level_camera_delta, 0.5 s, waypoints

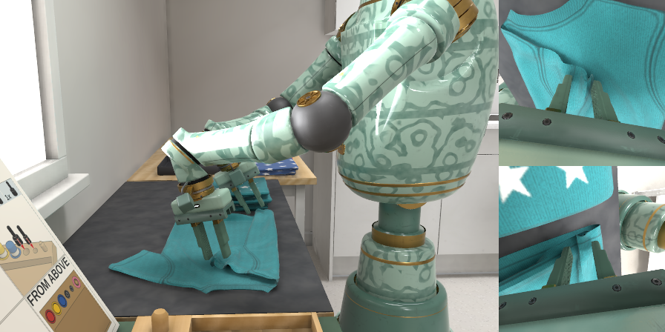R 10 342 1178, 46 89 1, 89 -46 4, 31. L -67 345 865, 26 97 0, -90 24 37, 31. Base. Camera 1180, 0 20 98, 100 1 0

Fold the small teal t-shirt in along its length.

R465495495500500508509 L470495500500500499509 B500500500
